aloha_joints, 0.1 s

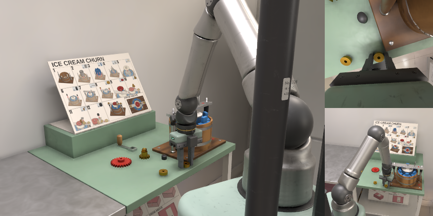R joints 11 42 8 117 -14 21 1, 483 -36 15, 0 0 -100, 11 -99 0, 32. Torso joints 574. Base. Camera -409 505 512, 86 -43 -27, -45 -89 -1
[0.194, 0.736, 0.135, 2.050, -0.250, 0.372, 0.025, 0.29, 0.574, 0.000, 0.000, 0.000]

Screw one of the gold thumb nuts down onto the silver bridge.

[0.194, 0.736, 0.135, 2.050, -0.250, 0.372, 0.023, 0.13, 0.574, 0.000, 0.000, 0.000]
